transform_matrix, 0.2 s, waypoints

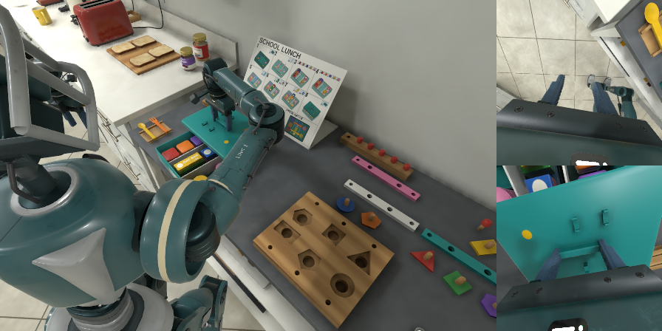R 576 -119 104, 0 0 -100, 60 80 1, 69. L 459 379 128, -1 1 -100, -4 -100 -1, 54. Base. Camera -164 -391 730, 65 16 -74, 20 -98 -3
right matrix: -0.803 0.597 0.003 0.576 0.597 0.803 0.004 -0.119 0.000 0.005 -1.000 0.104; gripper: 0.069
left matrix: 0.999 -0.039 -0.009 0.459 -0.039 -0.999 0.006 0.379 -0.009 -0.005 -1.000 0.128; gripper: 0.054
base: 0.000 0.000 0.000

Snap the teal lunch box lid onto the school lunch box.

right matrix: -0.812 0.583 0.000 0.518 0.583 0.812 0.009 -0.040 0.005 0.008 -1.000 0.107; gripper: 0.060
left matrix: 0.999 -0.052 -0.007 0.459 -0.052 -0.999 0.003 0.379 -0.008 -0.003 -1.000 0.128
